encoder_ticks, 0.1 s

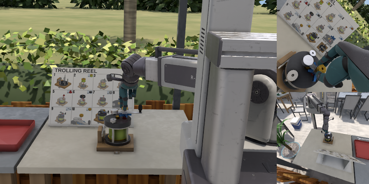R joints -45 86 49 -23 -57 42, 524 413 178, -1 0 -100, 98 19 -1, 16, tips 14 32 122, 24 60 122, 7 65 123, -8 29 65, -17 31 57. Torso joints 697. Base. Camera -727 330 621, 96 2 -29, 3 -100 3
1533,3026,49,1786,1403,2524,16,14,32,122,24,60,122,7,65,123,-8,29,65,-17,31,57,697,0,0,2048

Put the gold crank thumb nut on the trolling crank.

1484,3028,86,1650,1219,2876,2,17,40,120,23,58,122,6,58,120,-8,29,64,-17,31,58,697,0,0,2048
